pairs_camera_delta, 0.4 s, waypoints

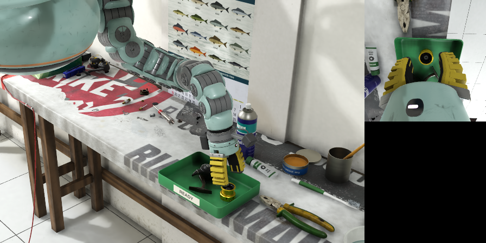R 115 130 1318, 20 93 32, -57 37 -73, 51. Camera 1512, 2 -89 -46

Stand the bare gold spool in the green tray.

position x=+0 y=-45 z=-24 rotation rx=+0.2 ry=-0.2 rz=+0.2 grip=-2
